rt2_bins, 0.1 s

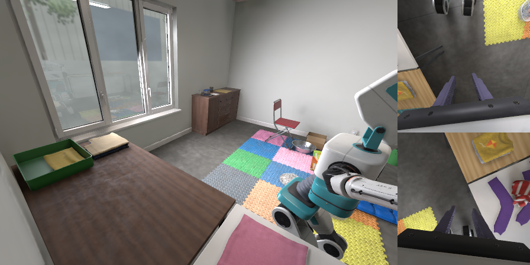R 459 -170 1034, 26 -1 -97, -30 -95 -7, 51. L 475 135 1035, 26 -1 -97, -21 98 -7, 50. Base. Camera 114 -1040 1478, -71 57 -41, 61 79 3

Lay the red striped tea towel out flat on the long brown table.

0 128 128 128 128 128 128 153 128 128 128 128 128 128 155 137 127 117
